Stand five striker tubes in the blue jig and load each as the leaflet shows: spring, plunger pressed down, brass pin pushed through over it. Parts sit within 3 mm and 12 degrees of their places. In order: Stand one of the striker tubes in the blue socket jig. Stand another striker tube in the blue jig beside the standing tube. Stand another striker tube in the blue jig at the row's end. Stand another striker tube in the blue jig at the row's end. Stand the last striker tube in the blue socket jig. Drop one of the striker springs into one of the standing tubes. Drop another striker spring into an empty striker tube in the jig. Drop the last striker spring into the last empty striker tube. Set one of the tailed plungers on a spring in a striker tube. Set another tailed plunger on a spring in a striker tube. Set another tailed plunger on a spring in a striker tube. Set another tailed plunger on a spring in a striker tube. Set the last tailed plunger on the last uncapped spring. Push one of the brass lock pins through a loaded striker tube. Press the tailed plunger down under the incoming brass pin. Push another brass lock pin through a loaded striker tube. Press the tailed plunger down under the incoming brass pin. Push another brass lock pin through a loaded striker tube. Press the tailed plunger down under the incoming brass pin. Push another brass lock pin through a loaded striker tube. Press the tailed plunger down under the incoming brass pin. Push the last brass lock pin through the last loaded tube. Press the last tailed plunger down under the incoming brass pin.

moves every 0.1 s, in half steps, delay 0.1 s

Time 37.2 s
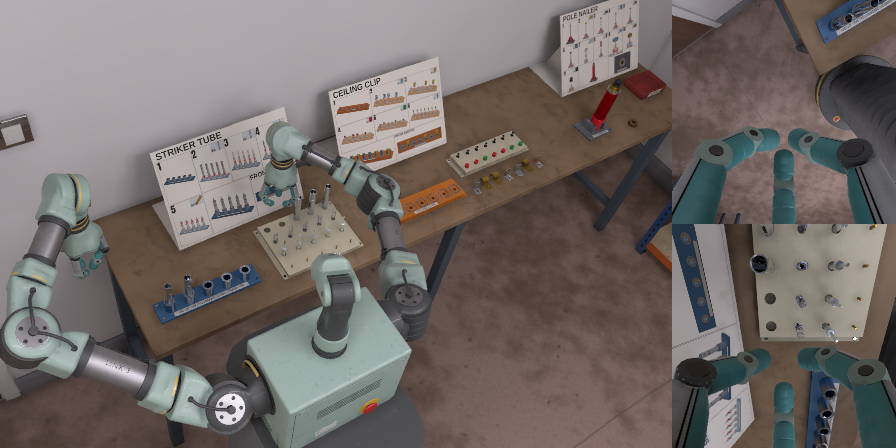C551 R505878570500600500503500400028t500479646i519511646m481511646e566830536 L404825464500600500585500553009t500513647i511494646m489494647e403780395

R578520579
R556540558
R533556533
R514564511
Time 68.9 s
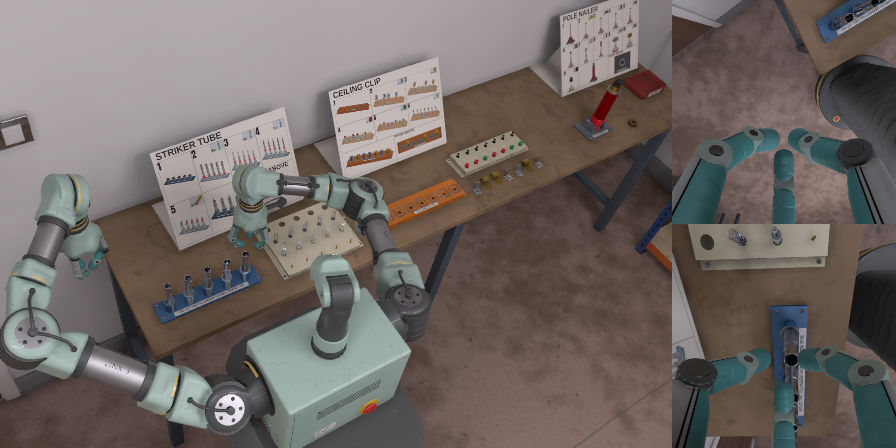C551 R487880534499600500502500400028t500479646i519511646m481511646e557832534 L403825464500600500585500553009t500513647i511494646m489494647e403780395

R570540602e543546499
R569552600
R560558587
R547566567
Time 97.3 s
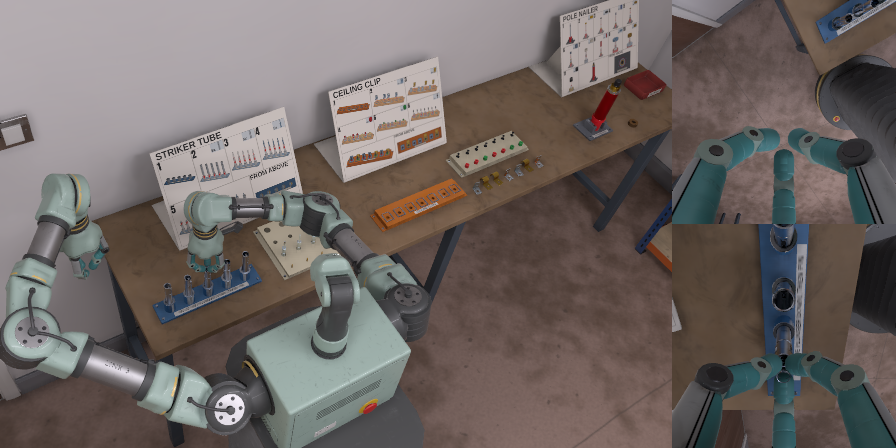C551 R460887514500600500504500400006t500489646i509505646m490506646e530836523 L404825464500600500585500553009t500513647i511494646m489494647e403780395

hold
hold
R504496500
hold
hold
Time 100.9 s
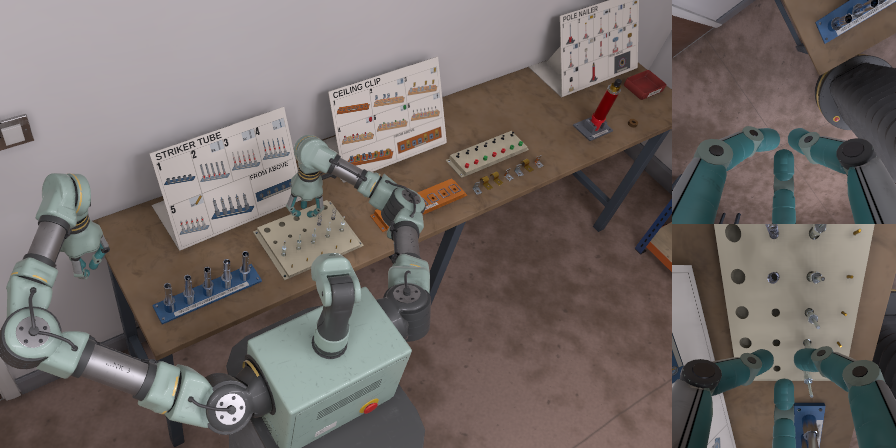C551 R524889570500600500504500400021t500481646i517509647m484509646e585840535 L404824464500600500585500553009t500513647i511494646m489494647e403780395

R557560544
R530566524
R512564508
R503556499
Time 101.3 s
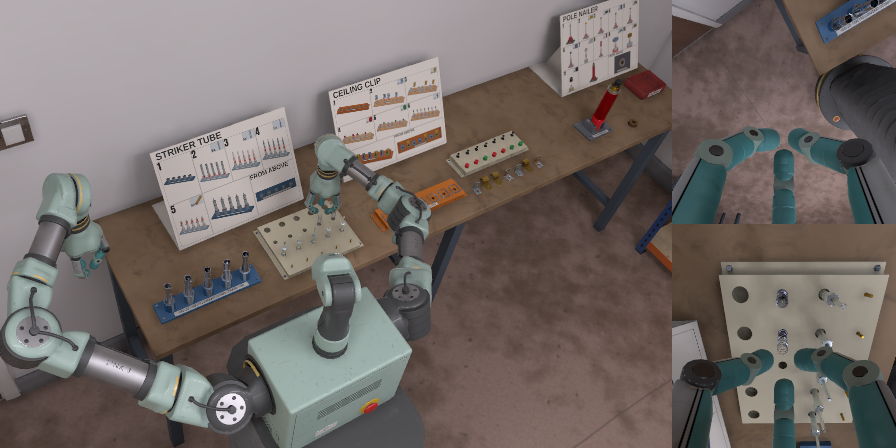C551 R535898580500600499503499400021t500481646i517509647m484509646e588845533 L404824465500600500585500553009t500513647i511494646m489494647e403780395

R501540498
R501520498
hold
hold
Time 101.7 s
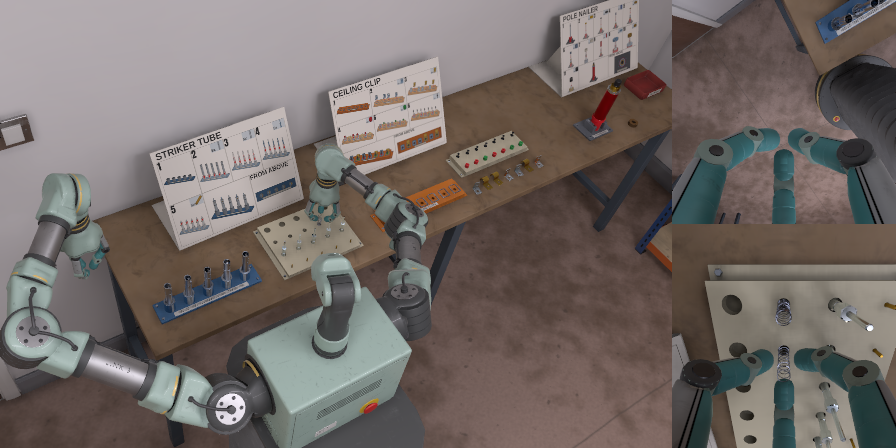C551 R536907580500600500504500400021t500481646i517509647m484509646e587850532 L404825464500600500585500553009t500513647i511494646m489494647e403780395

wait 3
R499496497
hold
hold
Rt500505500i495498500m503498500
hold
Rt500505500i495498499m504498500
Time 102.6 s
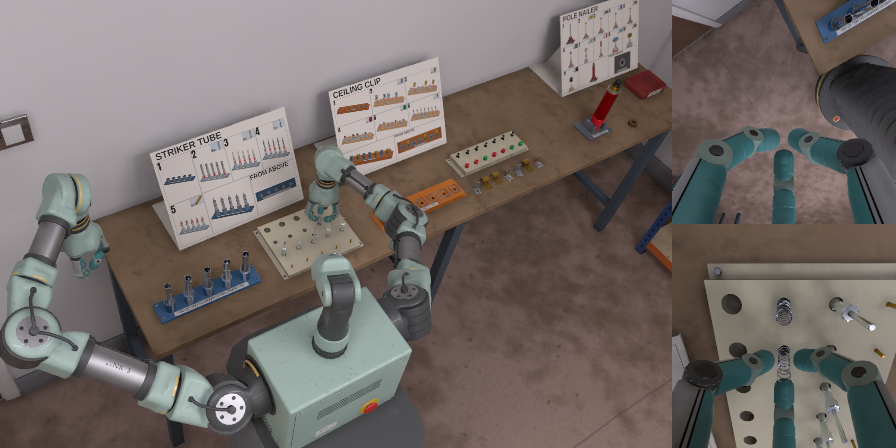C551 R535907580500600500504500400018t500484647i515508647m485509646e587850532 L404824464500600500585500553009t500513647i511494646m489494647e403780395

Rt500505500i495497499m504498500
Rt500505500i495497500m504498500
Rt500505500m504498500
Rt500503498i497498498m503498498
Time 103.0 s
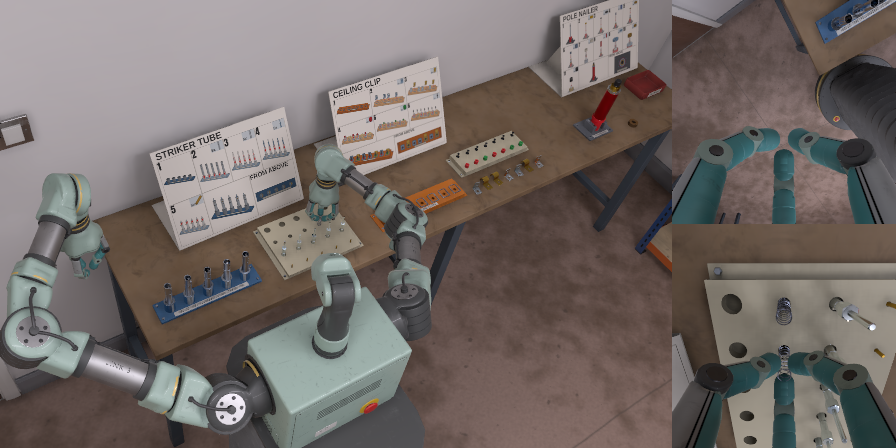C551 R535907580500600500504500400009t500488647i510506647m489507647e587850532 L404824464500600500585500553009t500513647i511494646m489494647e403780395

Rt500507495i491494493m510494494
Rt500511493i485491489m515491490
Rt500512493i484491489m515491490
R502488497i485492491
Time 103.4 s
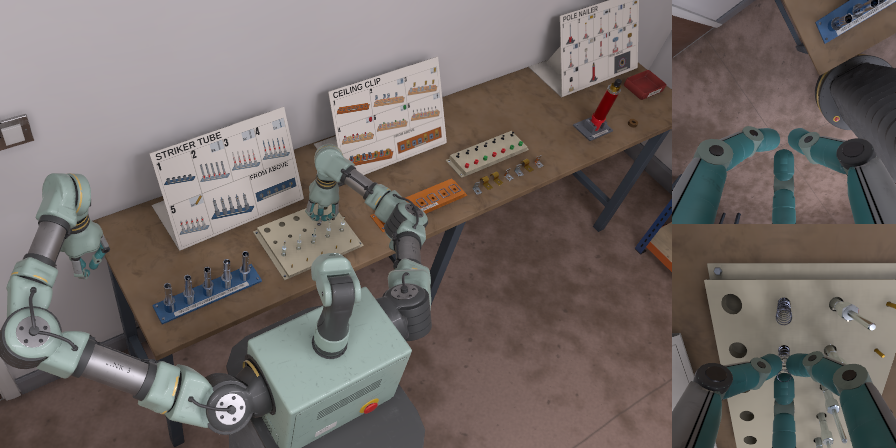C551 R535907580500600500504500400006t500489646i509505646m490506646e587850532 L404824464500600500585500553009t500513647i511494646m489494647e403780395

R502470497
R504446498i486491491
R501420498t500511494
R494406491
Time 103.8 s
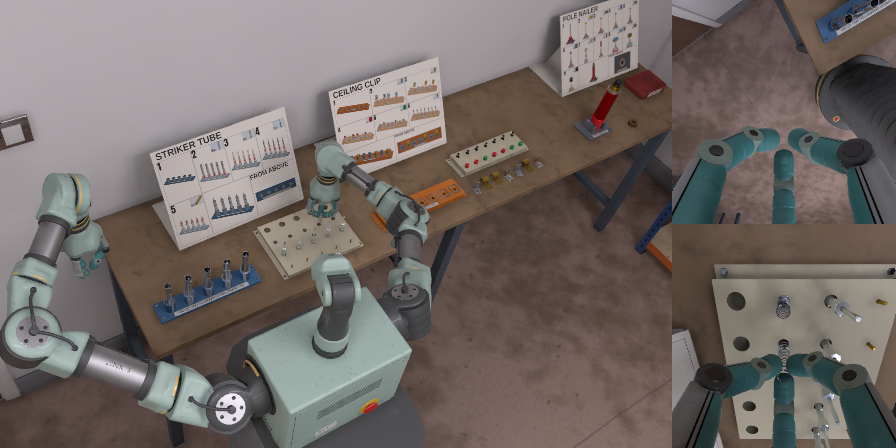C551 R536901580500600500504500400006t500490646i509505646m490506646e588848532 L404825464500600500585500553009t500513647i511494646m489494647e403780395

R479400477
R459414457
R434434436
R418456421
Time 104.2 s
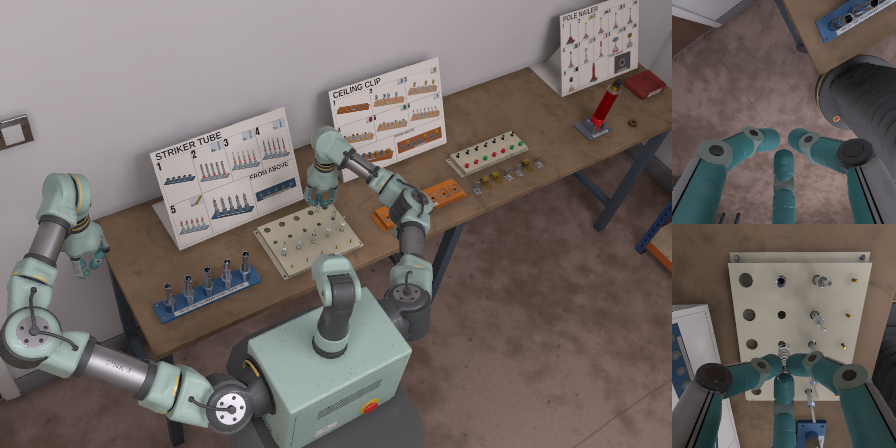C551 R531885576500600501503501400006t500490646i509505646m490506646e588839535 L404824464500600500585500553009t500513647i511494646m489494647e403780395

R409470412
R406474410
R407476411
R407476411e427484503
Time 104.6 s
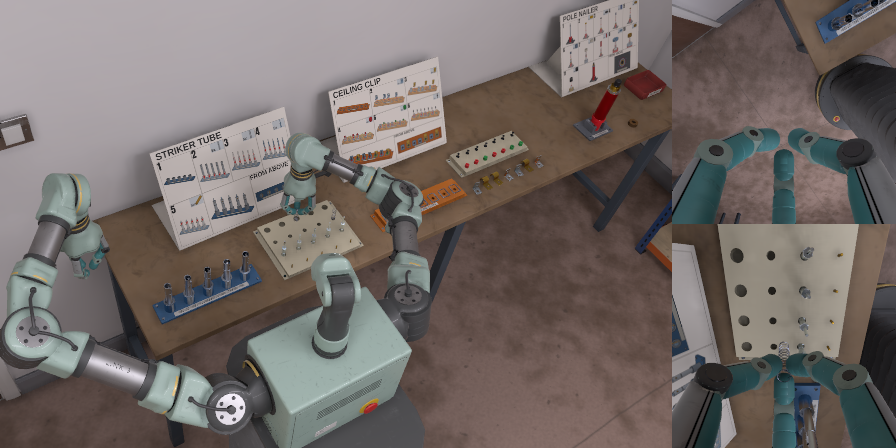C551 R515880561500600501504501400006t500490646i509505646m490506646e581835536 L404825464500600500585500553009t500513647i511494646m489494647e403780395

R408476410e422486499
R407476409e417484496
R407478409e407482492
R407482411
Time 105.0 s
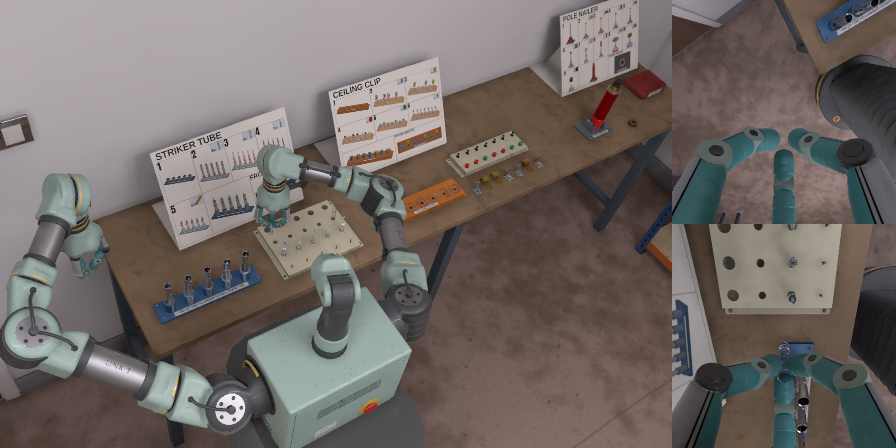C551 R498876545500600500503500400006t500490646i509505646m490506646e569831536 L404825464500600500585500553009t500513647i511494646m489494647e403780395

R407488411
R411492413499498502500
R415496418
R431502434
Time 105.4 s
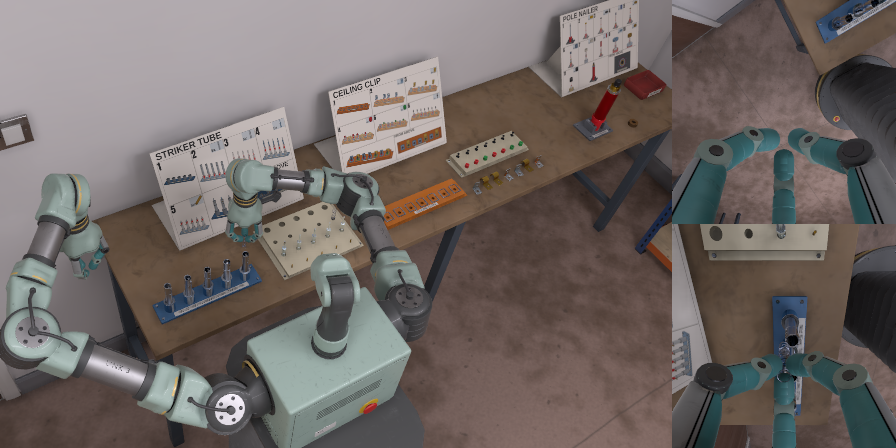C551 R481875529500600500504500400006t500490646i509505646m490506646e552828534 L403825464500600500585500553009t500513647i511494646m489494647e403780395

R452510452
R475512472
R492508487
hold
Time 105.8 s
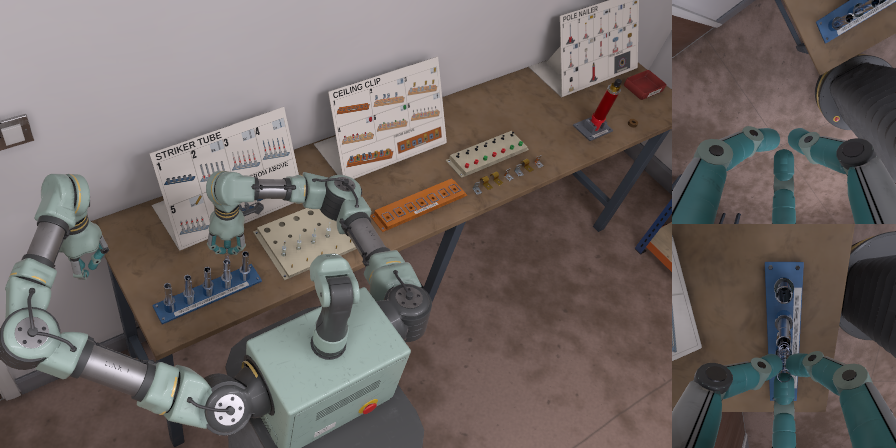C551 R472877521500600500504500400006t500490646i509505646m490506646e542828530 L403825464500600500585500553009t500513647i511494646m489494647e403780395

hold
hold
hold
hold
hold
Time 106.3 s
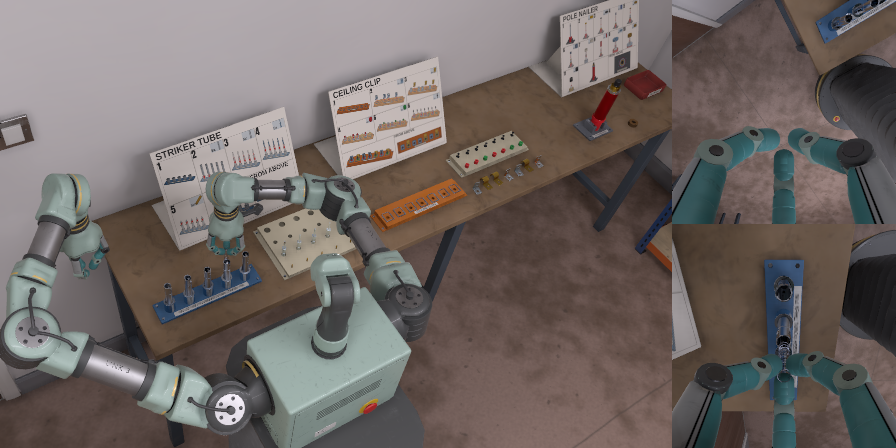C551 R472877521500600500504500400006t500490646i509505646m490506646e542828530 L404825464500600500585500553009t500513647i511494646m489494647e403780395

R504498500
hold
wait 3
R504500500
R504504500
